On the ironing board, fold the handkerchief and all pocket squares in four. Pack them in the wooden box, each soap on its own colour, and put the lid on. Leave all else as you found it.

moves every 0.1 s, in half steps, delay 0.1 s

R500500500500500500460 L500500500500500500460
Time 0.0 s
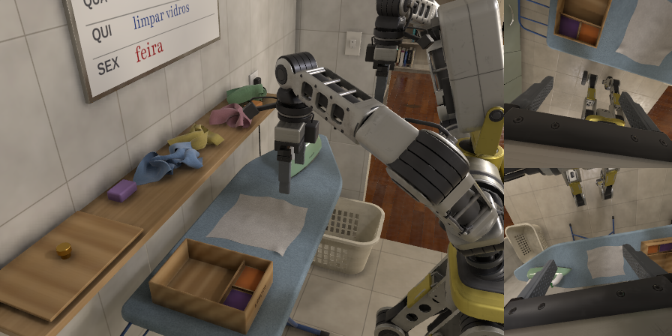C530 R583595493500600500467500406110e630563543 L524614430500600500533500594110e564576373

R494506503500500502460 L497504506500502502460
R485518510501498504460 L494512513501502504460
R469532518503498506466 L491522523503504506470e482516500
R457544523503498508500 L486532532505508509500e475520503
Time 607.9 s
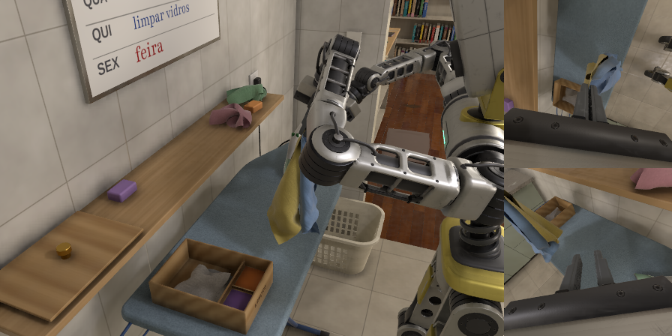C530 R550634530427557462454500589022e654595581 L535613479468594513586534463002e536589407

hold
hold
hold
hold
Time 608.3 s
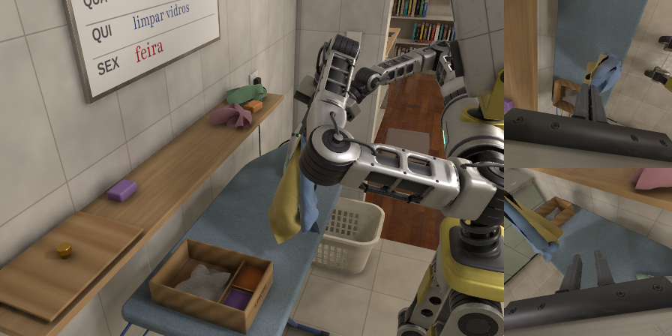C530 R550634530427557462454500589022e654595581 L535613479468594513586534463002e536589407

hold
hold
hold
hold
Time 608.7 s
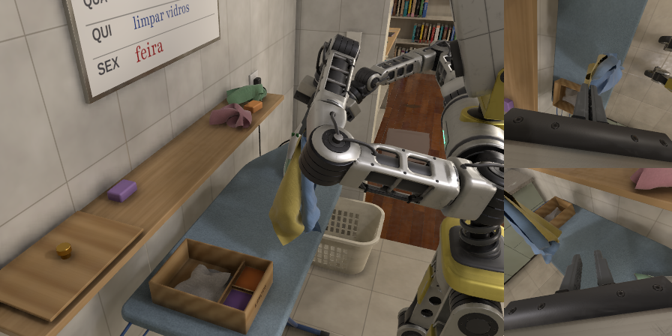C530 R550634530427557462454500589022e654595581 L535613479468594513586534463002e536589407

hold
hold
hold
hold
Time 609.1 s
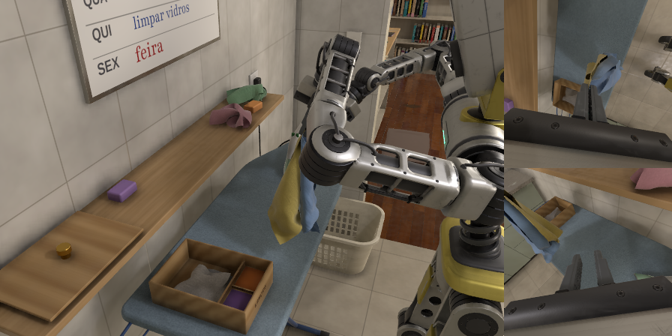C530 R550634530427557462454500589022e654595581 L535613479468594513586534463002e536589407

hold
hold
hold
hold
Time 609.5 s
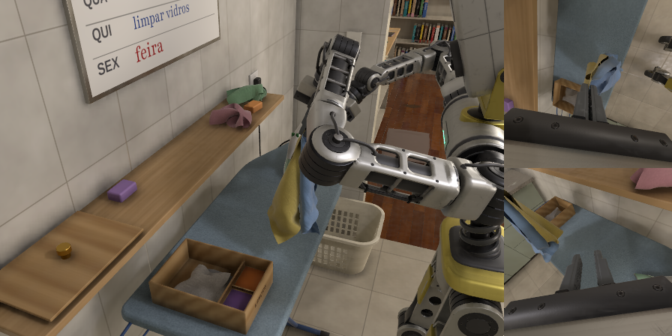C530 R550634530427557462454500589022e654595581 L535613479468594513586534463002e536589407

hold
hold
hold
hold
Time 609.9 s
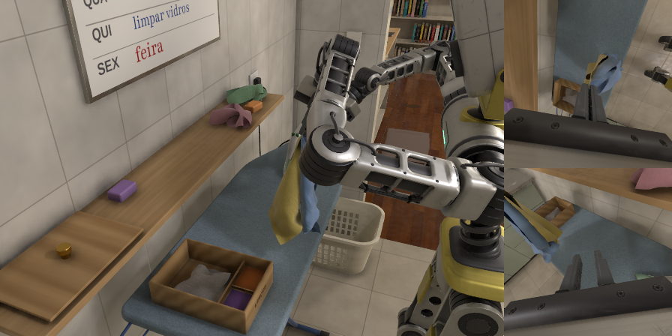C530 R550634530427557462454500589022e654595581 L535613479468594513586534463002e536589407

hold
hold
hold
R501504496497498504500 L502498498500494500500
R501508494495496507500e506520503 L502498498500488500500e504484499
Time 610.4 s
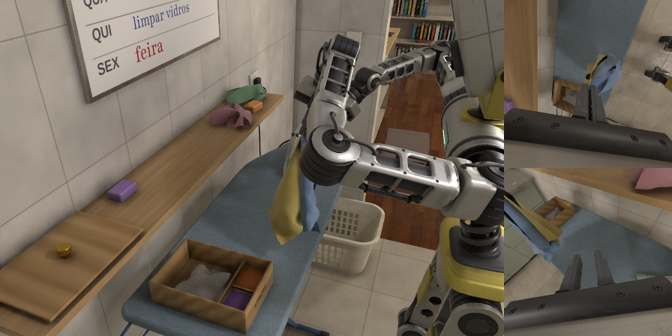C530 R550634530427557462454500589022e654595581 L535613479468594513587534464002e536589407

R501514492493494509500e508528503 L504500497500484500500e509470495
R504518488492492511500e508530503 L505500495500478500500e513462496
R502520482492490515500e506526501 L507498493500474500500e512464498
R503520480490488515500e504524503 L507498493500472500500e514464502
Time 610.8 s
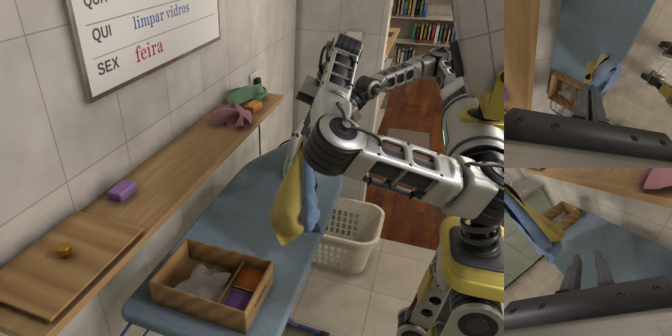C530 R550638527425549456449501586022e656600581 L536613478466594509591535476002e538583406

R503520480488488515500e500522502 L507498493500472500500e516462502
R501522480490488515500e496522501 L507498495500472500500e516464502
R500520482492490515500 L507498495500474500500e516468504
R500518484492492513500 L505500495500478500500e514472502
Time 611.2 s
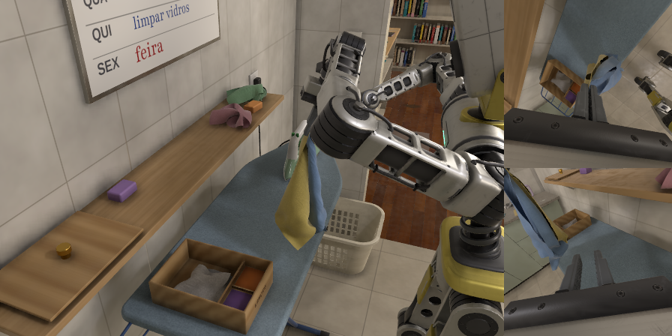C530 R550642523425537446442501581022e656605582 L537613477465594501594535496002e541576406

R500516484492492511500 L505500495500480498500e514474502
R500516482492490511500 L505498495500480498500e514476504
R500518482491490511500 L504498497500478500500
R499518480490490513500 L506500497500476500500e511482508
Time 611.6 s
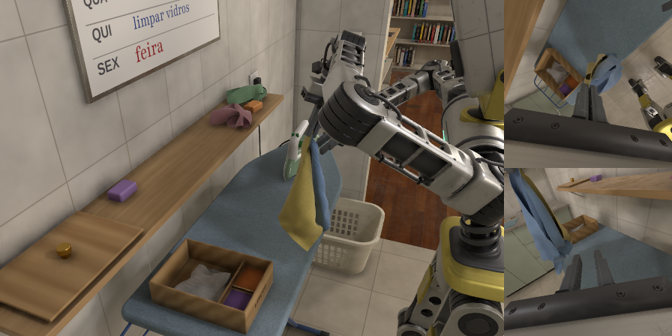C530 R550646520425528440437500578022e654611582 L538612475466594497594534509002e544570407

R497520475488490515500 L507500495500476500500e518472504
R497522473486490514500 L507498493500474500500
R498522471486488512500 L507498493500472500500
R496522469486488512500 L507498495500472500500e511488509
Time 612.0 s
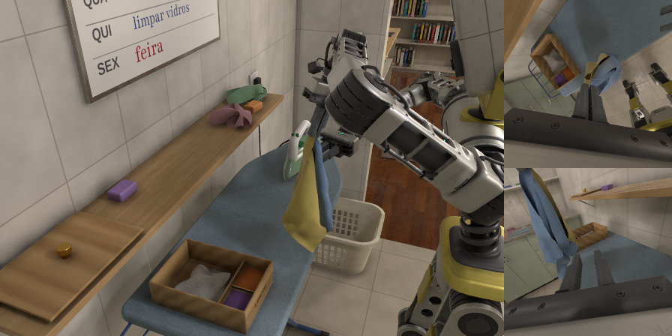C530 R549650514428514431431501572022e652620581 L540612474468594489589534529002e547565408

R496522467486488514500 L505498495500472500500
R496522467486488514500 L507500493500472500500e511486509
R495522465486488512500 L507500493500470500500e517478508
R495522465487490510500 L507498495500472500500e519478509
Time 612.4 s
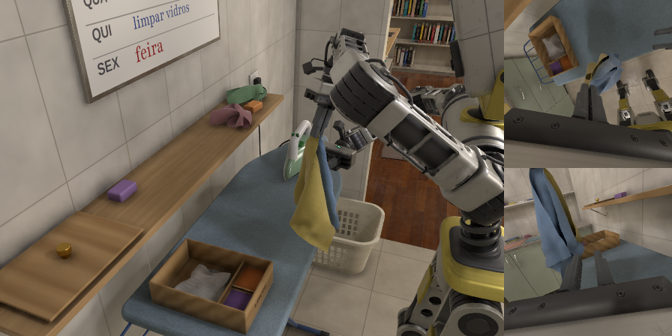C530 R549655508434501425425501566022e647632579 L541612473470594484582534545002e549563410

R494522467489490511500 L507498495500474500500
R495516473491490509500 L504500497500480500500
R495512479493492507500 L503500496500486500500
R498508486496496503500 L502500498500492500500
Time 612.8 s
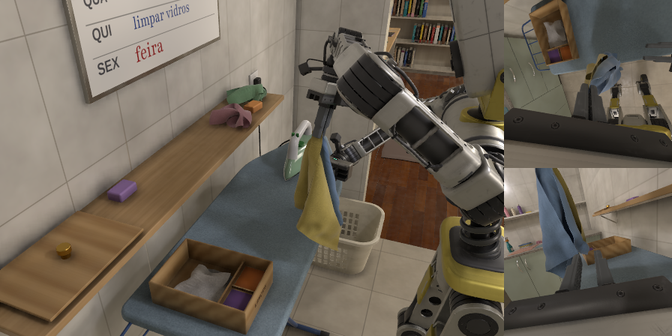C530 R547659501441488420420500560022e641641575 L542612472474594478571534561002e552560412

L502500500500496500500
hold
hold
hold
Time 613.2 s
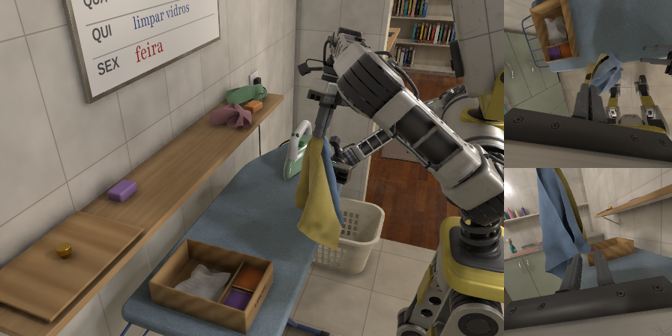C530 R547660499442486420419500559022e640643573 L543612472475594477570534563002e552560412

hold
R498502500503502506503
R498506498507502511500
R499508494510502517500
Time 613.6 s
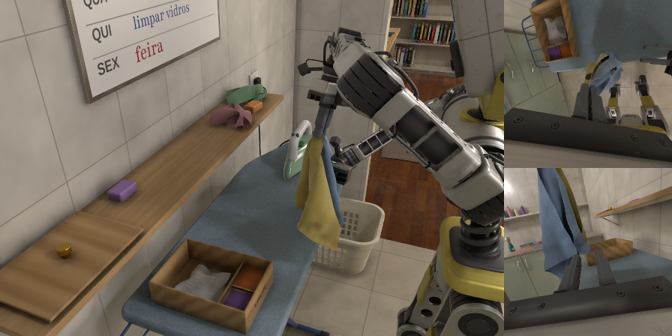C530 R547660499442486420420497559025e640644573 L543612472475594477570534563002e552560412

R497508492513504524500
R496510487517504526500
R494508485518504529500
R494508485518504529500
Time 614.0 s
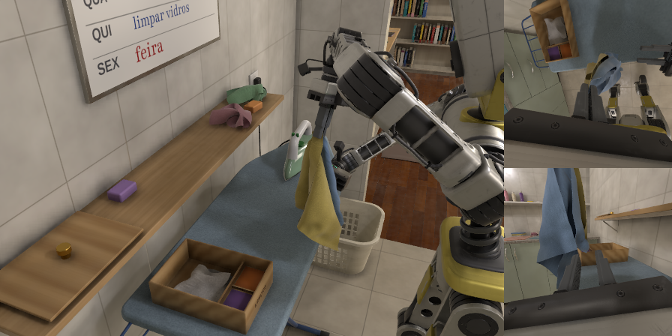C530 R546662497442484420423476560025e640647571 L543612472475594477570534563002e552560412

R494506485517504526500
R494504481517504526500
R492504481515504524500e501528478
R490502481513504522500e501532474
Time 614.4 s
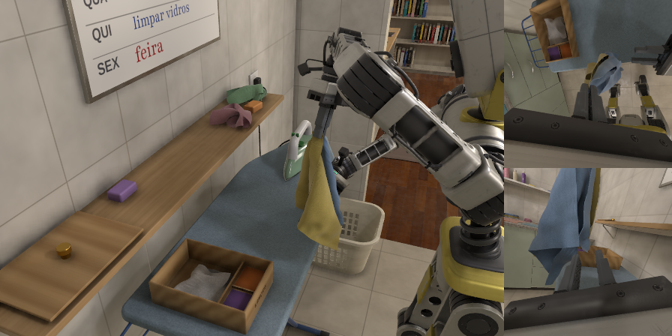C530 R544663493443483419433453557025e638652568 L543612472475594477570534563002e552560412

R492502481514504520500e499530476
R490502481510502515500e497524479
R489500478507502511500e492518481
R487496476e488516480
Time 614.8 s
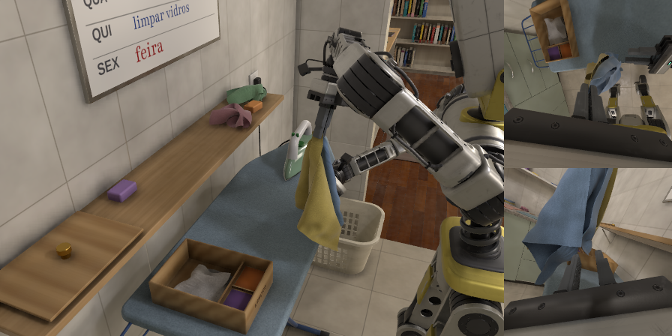C530 R542664489444483419441440554025e638658563 L543612472475594477570534563002e552560412

R485496476e488518480
R483494478e487518478
R483494478e486516480
R486496480e486510486
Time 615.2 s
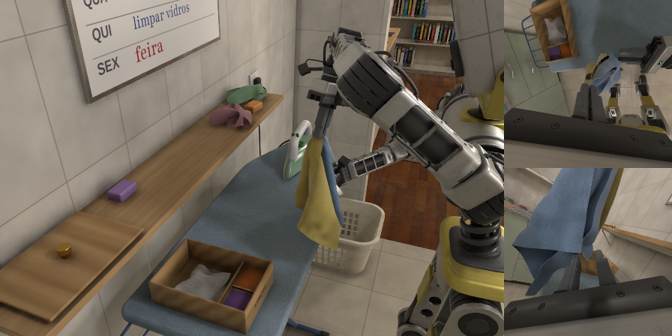C530 R539663484444482419442439554025e635662558 L543612472475594477570534563002e552560412

R492496487498500498500e489504492
Re494500497
R498500500
hold
